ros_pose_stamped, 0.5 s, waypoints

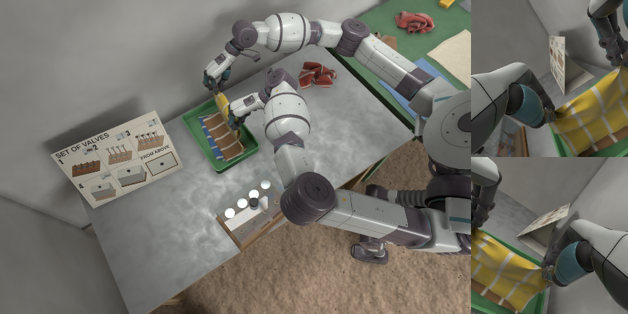R 973 -185 220, 15 18 -97, 66 72 24, 0, tips 22 46 154, 33 61 154, 6 58 152. L 847 -52 212, 23 18 -96, -76 -58 -29, 0, tips 19 -47 154, 25 -66 155, 5 -60 154. Base. Camera 611 542 1268, 17 -39 -91, -96 -27 -6
right_pose: {position: {x: 0.9730, y: -0.1849, z: 0.2204}, orientation: {x: 0.361, y: 0.925, z: 0.112, w: 0.039}}
right_gripper: {position: 0.0000}
right_thumb: {thumb_x: 0.0224, thumb_y: 0.0461, thumb_z: 0.1537}
right_index: {index_x: 0.0326, index_y: 0.0608, index_z: 0.1545}
right_middle: {middle_x: 0.0060, middle_y: 0.0583, middle_z: 0.1522}
left_pose: {position: {x: 0.8474, y: -0.0518, z: 0.2118}, orientation: {x: -0.887, y: 0.438, z: -0.066, w: 0.133}}
left_gripper: {position: 0.0000}
left_thumb: {thumb_x: 0.0194, thumb_y: -0.0474, thumb_z: 0.1538}
left_index: {index_x: 0.0252, index_y: -0.0656, index_z: 0.1547}
left_middle: {middle_x: 0.0046, middle_y: -0.0598, middle_z: 0.1543}
base: {forward: 0.0000, left: 0.0000, turn_left: 0.000}

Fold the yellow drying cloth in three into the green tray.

right_pose: {position: {x: 0.9937, y: -0.1624, z: 0.2104}, orientation: {x: 0.363, y: 0.923, z: 0.122, w: 0.041}}
right_thumb: {thumb_x: 0.0249, thumb_y: 0.0776, thumb_z: 0.1404}
right_index: {index_x: 0.0278, index_y: 0.0414, index_z: 0.1455}
right_middle: {middle_x: 0.0066, middle_y: 0.0528, middle_z: 0.1491}
left_pose: {position: {x: 0.8694, y: -0.0268, z: 0.2038}, orientation: {x: -0.887, y: 0.438, z: -0.066, w: 0.133}}
left_gripper: {position: 0.0005}
left_thumb: {thumb_x: 0.0249, thumb_y: -0.0802, thumb_z: 0.1401}
left_index: {index_x: 0.0290, index_y: -0.0441, index_z: 0.1453}
left_middle: {middle_x: 0.0066, middle_y: -0.0505, middle_z: 0.1490}
base: {forward: -0.0005, left: 0.0002, turn_left: 0.000}
